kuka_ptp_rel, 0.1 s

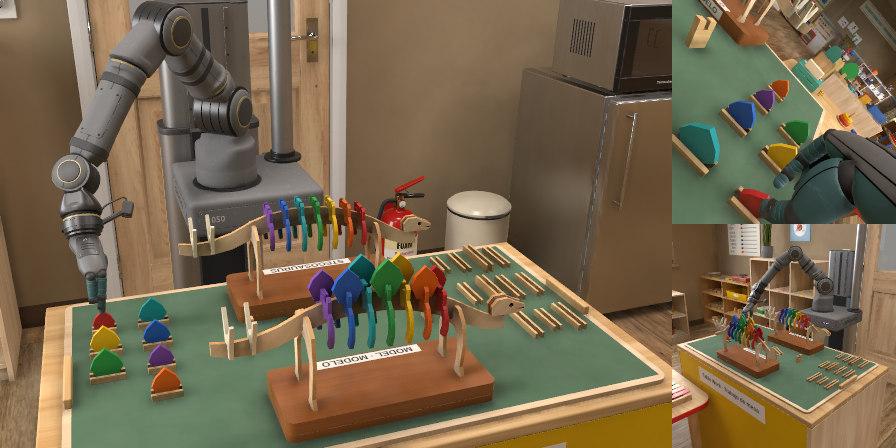R joints 41 37 -7 104 71 32 -106, 440 -287 65, 0 1 -100, 100 -1 0, 6, tips 13 26 104, 13 53 105, 5 36 62. Torso joints 498. Base. Camera 1560 -263 653, -87 30 -39, 32 95 0

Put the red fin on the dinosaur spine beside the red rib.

PTP_REL {A1 0.35, A2 0.73, A3 0.46, A4 -0.11, A5 0.83, A6 -0.39, A7 -1.08}
GRIP(1.1)
SET_thumb({thumb_x 0.0, thumb_y 3.0, thumb_z 0.0})
SET_index({index_x 0.0, index_y -2.0, index_z 0.0})
